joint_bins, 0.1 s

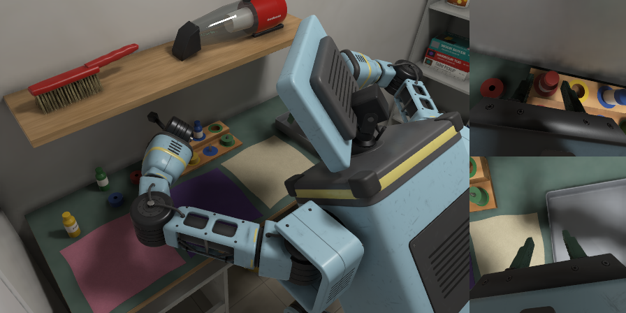R joints 135 45 -78 116 -96 95 -116, 542 -186 113, 31 3 -95, 9 -100 0, 57. L joints 131 41 -89 89 -122 64 -125, 744 242 62, 67 0 -74, 0 -100 1, 55. Torso joints 192. Base. Camera -160 636 881, 59 -46 -67, -62 -78 -1

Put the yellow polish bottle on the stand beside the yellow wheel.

128 128 128 128 128 128 128 133 131 131 129 136 130 133 130 127 128 128 128 128
